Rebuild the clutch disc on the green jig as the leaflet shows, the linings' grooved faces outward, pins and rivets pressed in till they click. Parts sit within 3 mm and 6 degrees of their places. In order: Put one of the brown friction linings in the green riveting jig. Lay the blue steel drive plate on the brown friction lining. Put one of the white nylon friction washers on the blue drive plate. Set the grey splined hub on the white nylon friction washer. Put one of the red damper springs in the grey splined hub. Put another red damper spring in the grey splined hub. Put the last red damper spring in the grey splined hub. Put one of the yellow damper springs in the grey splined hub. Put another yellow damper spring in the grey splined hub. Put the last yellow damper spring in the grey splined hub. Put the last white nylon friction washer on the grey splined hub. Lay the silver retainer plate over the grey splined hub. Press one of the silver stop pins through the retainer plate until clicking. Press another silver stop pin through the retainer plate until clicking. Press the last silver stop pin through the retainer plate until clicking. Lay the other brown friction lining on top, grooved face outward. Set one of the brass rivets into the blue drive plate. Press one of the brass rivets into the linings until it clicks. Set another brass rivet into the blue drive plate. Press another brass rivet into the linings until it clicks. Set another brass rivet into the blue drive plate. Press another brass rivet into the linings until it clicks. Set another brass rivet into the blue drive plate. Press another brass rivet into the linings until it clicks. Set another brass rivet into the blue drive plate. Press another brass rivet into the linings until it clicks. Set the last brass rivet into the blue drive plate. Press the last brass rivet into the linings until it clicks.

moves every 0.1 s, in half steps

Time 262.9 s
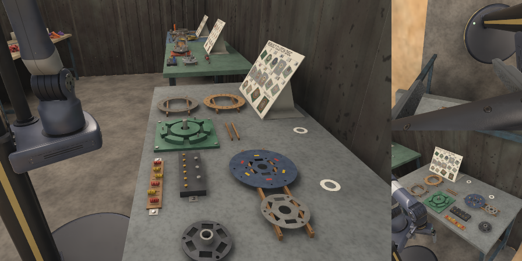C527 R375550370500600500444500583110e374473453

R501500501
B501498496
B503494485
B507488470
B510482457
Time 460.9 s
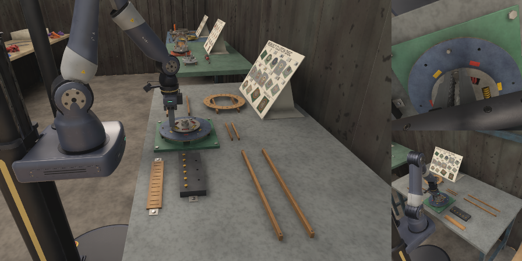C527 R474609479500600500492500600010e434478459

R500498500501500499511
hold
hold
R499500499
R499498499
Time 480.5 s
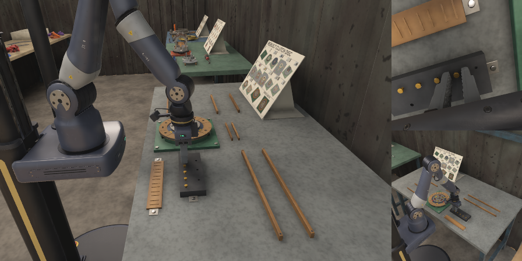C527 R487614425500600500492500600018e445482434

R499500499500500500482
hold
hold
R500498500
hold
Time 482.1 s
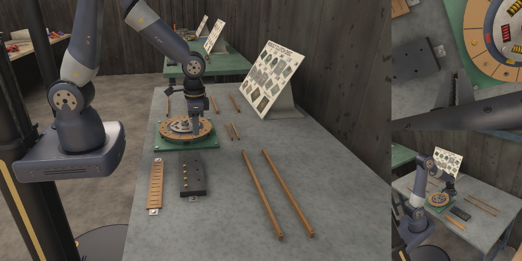C527 R498603451500600500492500600008e441479445

R536500591
R535500586
R532504578
R521514550
R510522524
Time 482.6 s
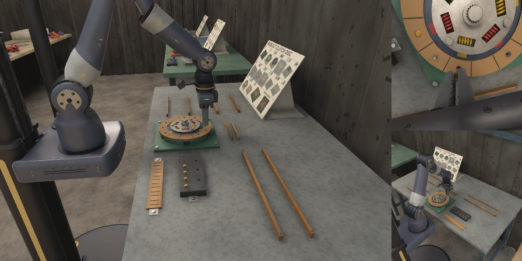C527 R506605470500600500492500600008e448484455

R503516506
R500506500
hold
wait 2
R499502499
R497506497
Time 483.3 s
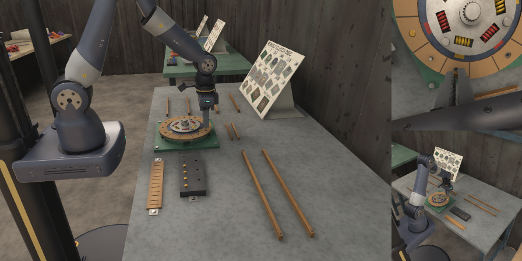C527 R506607471500600500492500600008e450485455

R499510496
R500510497
R499510499
R499510499
R499510499
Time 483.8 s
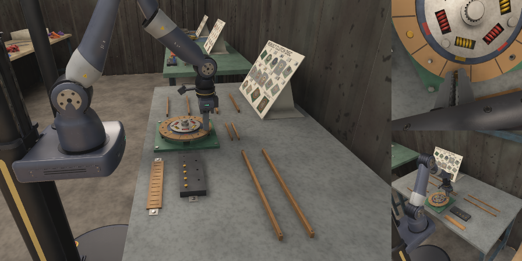C527 R506610470500600500492500600008e452487456

R499508499
hold
hold
R499498499500500500510
R499498499500500500506
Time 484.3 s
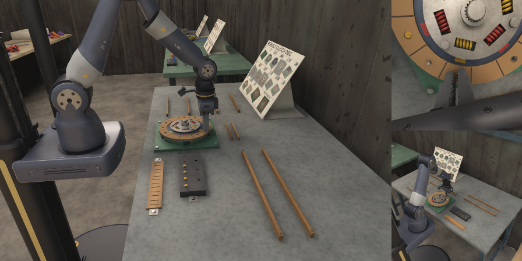C527 R506611470500600500492500600011e452487456

hold
R500496500
R500490500500500500487
R499490499
hold
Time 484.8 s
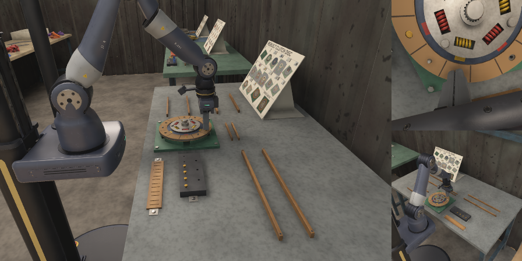C527 R506610471500600500492500600000e452486456

hold
hold
R499502499
R499508499
R499514499
R499514499
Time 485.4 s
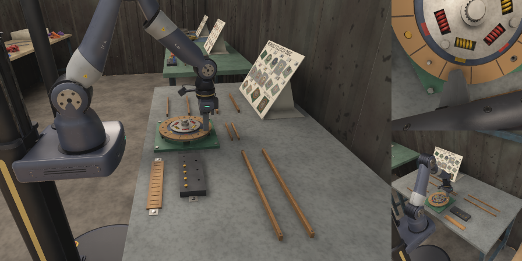C527 R506611470500600500492500600000e452487456

R499514499
hold
hold
hold
R499498499
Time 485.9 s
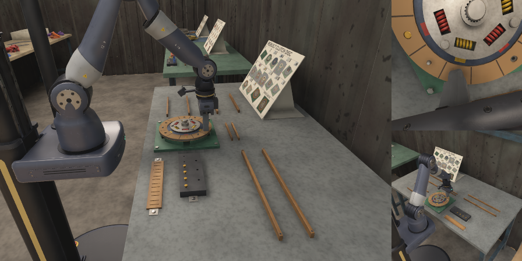C527 R506611470501600500492500600000e453487456

R499482496
R494462483
R486452463
R476466436
R469488415500500500518
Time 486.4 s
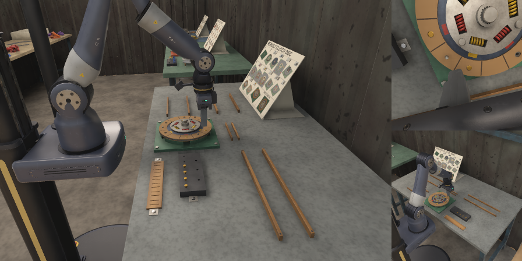C527 R504604465501600500492500600000e446482451

R468498408
R468500405
R467500406
R465500405
R467498406
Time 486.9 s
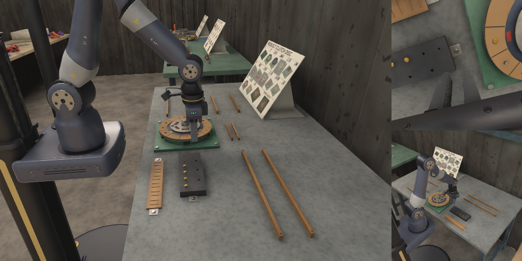C527 R495603437500600501492499600018e440479440

R468502408
R472514418497498500500
R479528433
R486534460
R494532486
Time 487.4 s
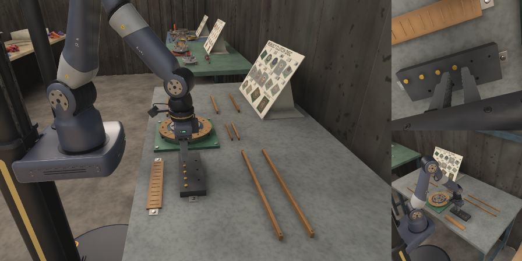C527 R488608418500600500492500600018e440480431

R500518497
hold
hold
hold
R499506499
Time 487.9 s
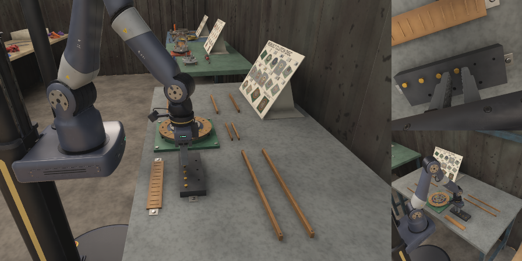C527 R488611417500600500492500600018e442481431

R499514499
R500516500
R499514501
hold
R499502499
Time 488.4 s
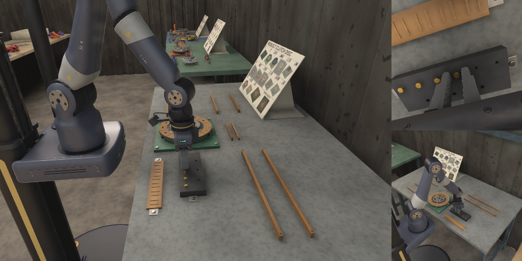C527 R488614417500600500492500600018e445483430

hold
R500500500500502500482
hold
hold
hold
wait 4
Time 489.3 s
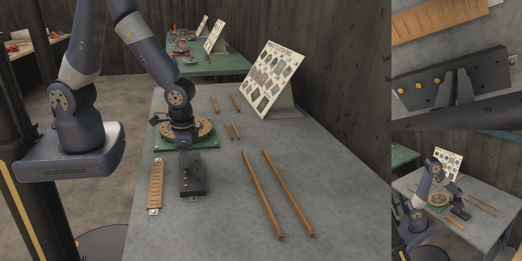C527 R488614417500600500492500600008e445483430

R499482499
R500464503
R503450523
R508448548
R515466575
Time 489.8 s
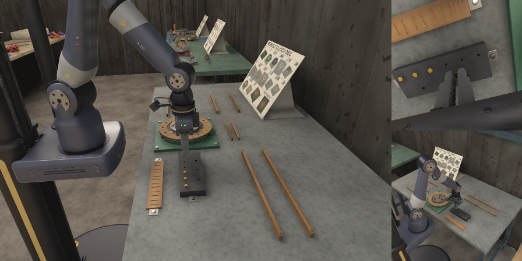C527 R489604424501600499493501600008e438478434

R521488595
R522500602
R521502603
R522500602
R522500605
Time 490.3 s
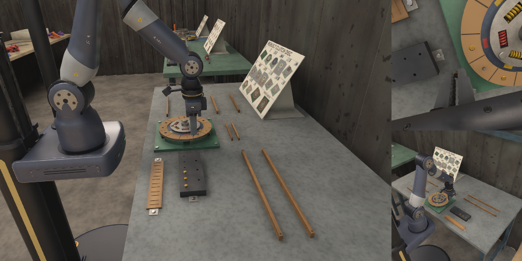C527 R496603453500600499492501600008e440479446

R522500602
R522500602
R522500602
R521500603503500500500
R521502598
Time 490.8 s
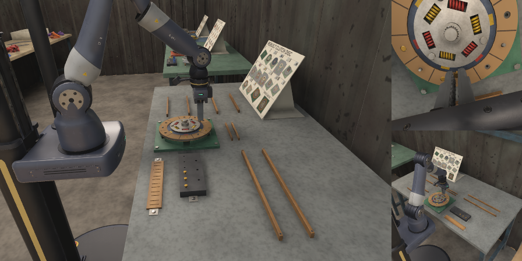C527 R502603481500600499492501600008e445483458

R519504588
R512514558
R504524527
R501518507
hold
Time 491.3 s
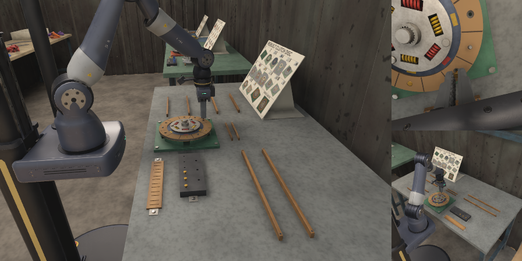C527 R504607492500600500493500600008e450488466

hold
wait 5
R500500497
R500502497
R500504497
R499508499
